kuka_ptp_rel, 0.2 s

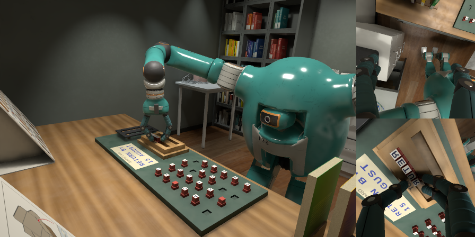R joints 123 99 -97 119 -75 80 86, 425 -334 64, -6 3 -100, -74 67 7, 24, tips 0 -22 145, 12 20 146, -12 18 146. L joints 150 97 -72 118 -46 115 -25, 329 277 322, 0 -1 -100, -1 -100 1, 126, tips 0 75 145, 12 -74 147, -12 -74 147. Torso joints 366. Base. Camera 1002 219 376, -75 -60 -29, -63 77 4

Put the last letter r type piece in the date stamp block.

R: PTP_REL {A1 0.43, A2 0.15, A3 0.45, A4 -0.04, A5 0.46, A6 0.77, A7 0.00}
R: GRIP(28.8)
R: SET_thumb({thumb_x 0.0, thumb_y -1.0, thumb_z -0.1})
